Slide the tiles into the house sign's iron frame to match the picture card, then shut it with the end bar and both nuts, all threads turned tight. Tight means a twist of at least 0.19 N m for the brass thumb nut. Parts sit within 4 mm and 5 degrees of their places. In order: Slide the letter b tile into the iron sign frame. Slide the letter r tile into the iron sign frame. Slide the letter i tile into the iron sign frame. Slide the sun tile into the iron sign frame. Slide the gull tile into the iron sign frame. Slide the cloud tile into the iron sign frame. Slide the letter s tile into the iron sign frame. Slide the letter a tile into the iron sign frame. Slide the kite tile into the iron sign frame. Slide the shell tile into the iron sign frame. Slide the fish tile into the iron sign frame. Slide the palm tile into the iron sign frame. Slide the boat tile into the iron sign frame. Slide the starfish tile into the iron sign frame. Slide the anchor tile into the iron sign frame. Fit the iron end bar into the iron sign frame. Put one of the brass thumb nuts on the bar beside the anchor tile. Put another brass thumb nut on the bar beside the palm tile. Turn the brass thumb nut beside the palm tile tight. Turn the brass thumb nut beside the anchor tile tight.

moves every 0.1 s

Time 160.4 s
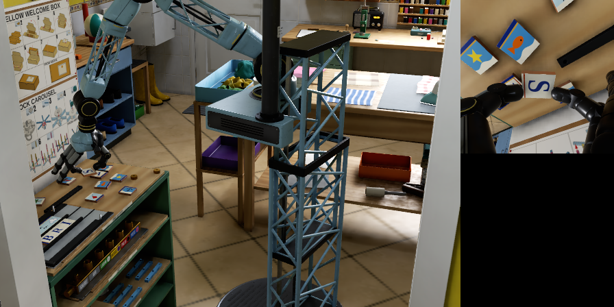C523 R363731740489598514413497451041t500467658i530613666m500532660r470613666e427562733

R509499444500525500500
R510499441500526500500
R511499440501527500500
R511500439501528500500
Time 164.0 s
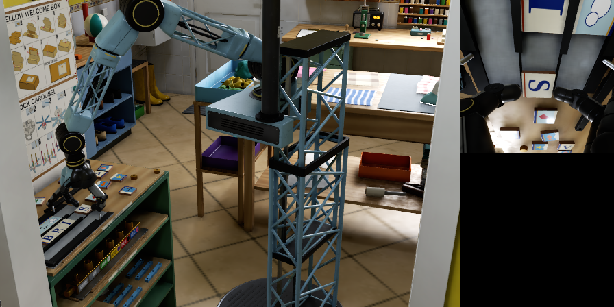C523 R373739687503598517406497534049t500463658i530623659m500535660r470621660e431573686

R501493500i500501498r500503497
R500487500i500501499
R500483500
R500485500500495501500
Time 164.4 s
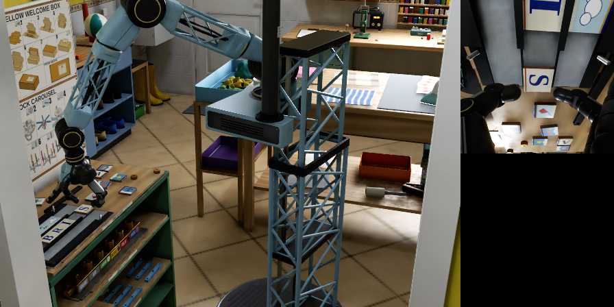C523 R373734687503598517406497534049t500463658i530622660m500535660r470624657e433570687

R501491500499487501500i500504496
R500496500498477502500i500503497
R500497501497467502500
R500498501496459502500i500504497
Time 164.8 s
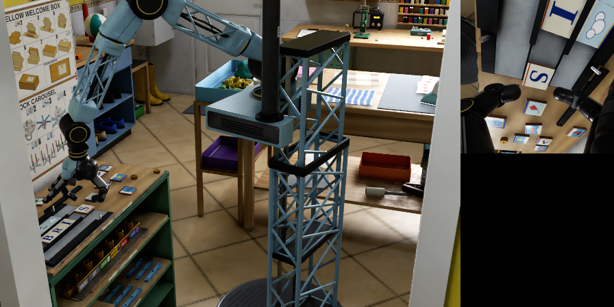C523 R373732686496599514400495502049t500463658i530622659m500535660r470624657e434565691

R500498501494456502500
R500499501494457501500i500502498
R500499501494459500500
R499500500494461500500
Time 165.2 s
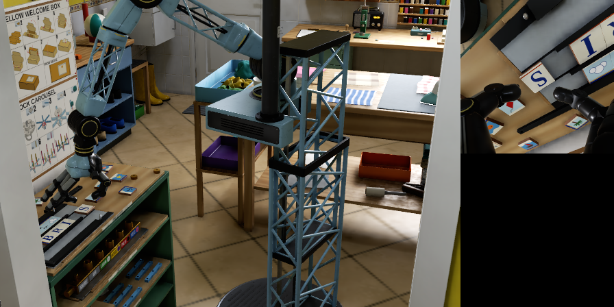C523 R372732686489599502419492442049t500463658i530625657m500535660r470624657e431561709

R499501501494463499500
R499501502495466498500
R498501501496472498500
R499502500497478498500
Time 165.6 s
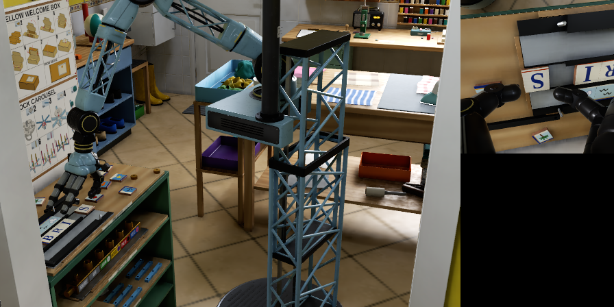C523 R372732686492599491456488411049t500463658i530625657m500535660r470624657e425565730

R499502500498488498500
R500501501
R500500500499500500500
hold
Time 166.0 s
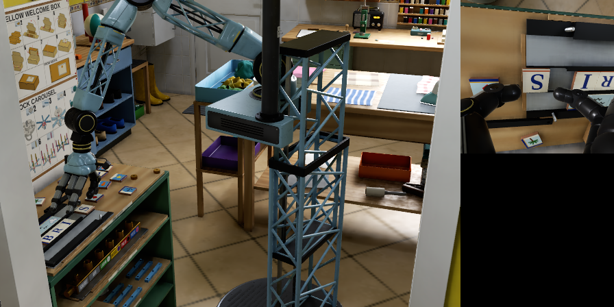C523 R372732686495599488467487407049t500463658i530625657m500535660r470624657e424567736

hold
R500507500
R500514500
R500515500
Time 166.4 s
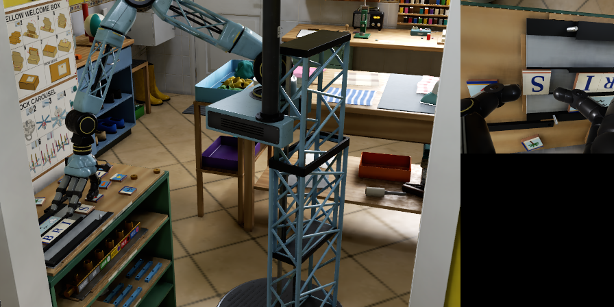C523 R372735686495599488466487407049t500463658i530625657m500535660r470624657e423569736

R500511499
R499506494500499500500
R496502487
R491500475500500500500
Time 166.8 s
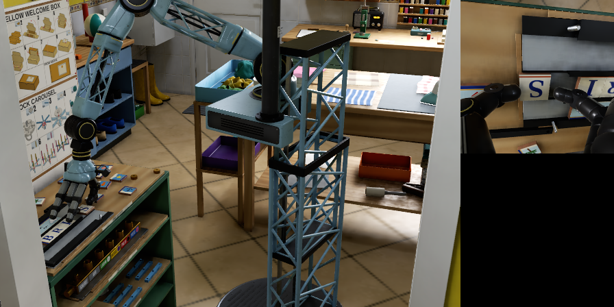C523 R371738683495599488467487406049t500463658i530625657m500535660r470624657e421573734

R487500463
R485500456
R485500456
R488499466
